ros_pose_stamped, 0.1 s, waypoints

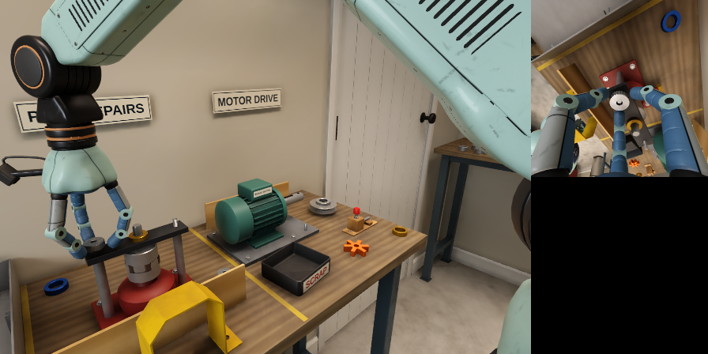R 468 306 154, 0 1 -100, 62 -78 -1, 36, tips 0 -25 147, 23 13 147, -23 13 147. Base. Camera -28 329 390, 77 -55 -31, -58 -81 -2
pose: {position: {x: 0.4681, y: 0.3059, z: 0.1536}, orientation: {x: -0.944, y: -0.330, z: -0.001, w: 0.007}}
gripper: {position: 0.0358}
thumb: {thumb_x: 0.0000, thumb_y: -0.0254, thumb_z: 0.1468}
index: {index_x: 0.0227, index_y: 0.0127, index_z: 0.1468}
middle: {middle_x: -0.0227, middle_y: 0.0131, middle_z: 0.1468}
base: {forward: 0.0000, left: 0.0000, turn_left: 0.000}

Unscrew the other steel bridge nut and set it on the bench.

pose: {position: {x: 0.4677, y: 0.3062, z: 0.1540}, orientation: {x: -0.999, y: 0.034, z: 0.000, w: 0.005}}
gripper: {position: 0.0343}
thumb: {thumb_x: 0.0000, thumb_y: -0.0252, thumb_z: 0.1459}
index: {index_x: 0.0226, index_y: 0.0126, index_z: 0.1468}
middle: {middle_x: -0.0227, middle_y: 0.0131, middle_z: 0.1469}
base: {forward: -0.0001, left: 0.0007, turn_left: 0.000}
